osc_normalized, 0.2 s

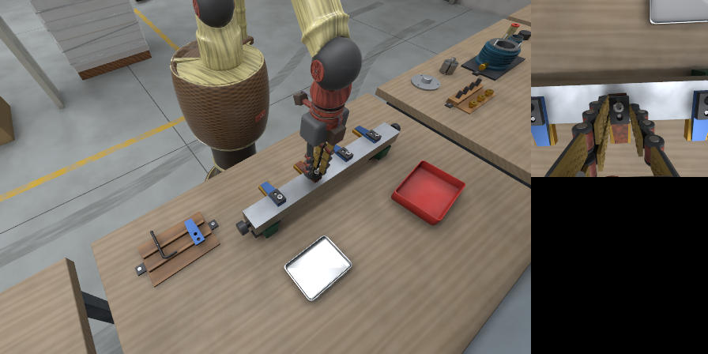R 573 -255 1001, 0 0 -100, -31 -95 0, 25. Base. Camera 720 -649 1501, -37 48 -80, 81 59 -3

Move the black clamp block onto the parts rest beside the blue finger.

[-0.005, -0.007, 0.109, 0.000, 0.000, 0.000, 0.75, 0.000, 0.000, 0.000]
